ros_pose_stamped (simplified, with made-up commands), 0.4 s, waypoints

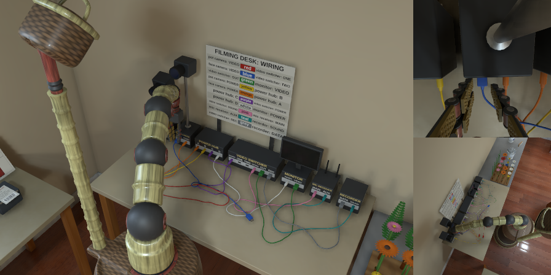R 732 397 930, 0 0 -100, 2 -100 0, 32. Base. Camera -595 -626 2271, 66 41 -63, 52 -85 -1
pose: {position: {x: 0.7317, y: 0.3968, z: 0.9304}, orientation: {x: 1.000, y: 0.008, z: -0.001, w: 0.000}}
gripper: {position: 0.0322}
base: {forward: 0.0000, left: 0.0000, turn_left: 0.000}

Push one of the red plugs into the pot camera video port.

pose: {position: {x: 0.6697, y: 0.3803, z: 0.9640}, orientation: {x: 0.989, y: 0.147, z: 0.021, w: -0.005}}
